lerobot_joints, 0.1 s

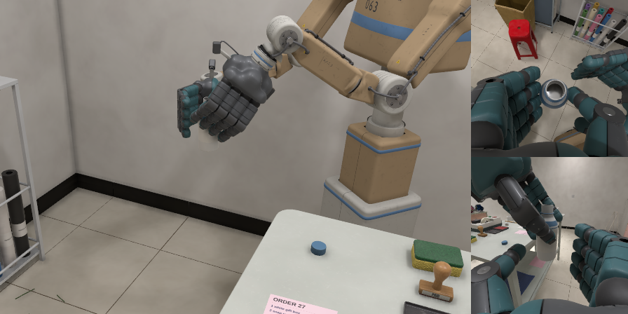R joints 33 1 49 100 -58 -11, 678 52 159, 43 91 0, 91 -43 -1, 87, tips 0 -58 180, 43 55 184, 14 55 184, -14 55 184, -43 55 184. L joints 35 4 90 12 -86 84, 699 130 189, 56 -21 -80, -32 -95 2, 46, tips 0 45 181, 43 -26 184, 14 -26 184, -14 -26 184, -43 -26 184. Torso joints 708. Camera 1120 1140 638, -39 -80 -45, -91 41 5
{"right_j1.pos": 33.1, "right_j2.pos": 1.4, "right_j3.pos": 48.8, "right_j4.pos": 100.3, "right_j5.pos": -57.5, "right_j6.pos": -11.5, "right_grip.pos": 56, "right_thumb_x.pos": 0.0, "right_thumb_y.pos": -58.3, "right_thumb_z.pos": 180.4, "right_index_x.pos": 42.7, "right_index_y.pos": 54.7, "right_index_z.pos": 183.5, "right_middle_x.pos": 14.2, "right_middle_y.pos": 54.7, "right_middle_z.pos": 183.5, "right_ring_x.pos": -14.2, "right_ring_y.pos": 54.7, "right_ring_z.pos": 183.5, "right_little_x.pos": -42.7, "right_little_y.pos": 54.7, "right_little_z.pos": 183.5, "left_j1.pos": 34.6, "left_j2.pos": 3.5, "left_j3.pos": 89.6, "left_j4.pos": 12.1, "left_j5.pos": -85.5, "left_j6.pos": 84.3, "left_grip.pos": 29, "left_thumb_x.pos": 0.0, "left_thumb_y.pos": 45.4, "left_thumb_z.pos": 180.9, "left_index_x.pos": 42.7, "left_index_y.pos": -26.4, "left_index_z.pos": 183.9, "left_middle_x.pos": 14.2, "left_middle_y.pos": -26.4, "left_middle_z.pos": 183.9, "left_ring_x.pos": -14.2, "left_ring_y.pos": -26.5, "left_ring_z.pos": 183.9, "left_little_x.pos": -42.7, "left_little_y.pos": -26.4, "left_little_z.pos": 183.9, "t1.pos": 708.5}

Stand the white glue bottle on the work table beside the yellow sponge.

{"right_j1.pos": 32.0, "right_j2.pos": 1.9, "right_j3.pos": 50.4, "right_j4.pos": 100.1, "right_j5.pos": -57.9, "right_j6.pos": -10.7, "right_grip.pos": 57, "right_thumb_x.pos": 0.0, "right_thumb_y.pos": -59.3, "right_thumb_z.pos": 180.4, "right_index_x.pos": 42.7, "right_index_y.pos": 56.0, "right_index_z.pos": 183.5, "right_middle_x.pos": 14.2, "right_middle_y.pos": 57.0, "right_middle_z.pos": 183.5, "right_ring_x.pos": -14.2, "right_ring_y.pos": 56.0, "right_ring_z.pos": 183.5, "right_little_x.pos": -42.7, "right_little_y.pos": 56.0, "right_little_z.pos": 183.5, "left_j1.pos": 31.9, "left_j2.pos": 8.6, "left_j3.pos": 92.0, "left_j4.pos": 13.5, "left_j5.pos": -84.9, "left_j6.pos": 89.3, "left_grip.pos": 27, "left_thumb_x.pos": 0.0, "left_thumb_y.pos": 43.7, "left_thumb_z.pos": 180.3, "left_index_x.pos": 42.7, "left_index_y.pos": -20.9, "left_index_z.pos": 183.0, "left_middle_x.pos": 14.2, "left_middle_y.pos": -20.9, "left_middle_z.pos": 183.0, "left_ring_x.pos": -14.2, "left_ring_y.pos": -33.8, "left_ring_z.pos": 183.2, "left_little_x.pos": -42.7, "left_little_y.pos": -20.9, "left_little_z.pos": 183.0, "t1.pos": 708.5}
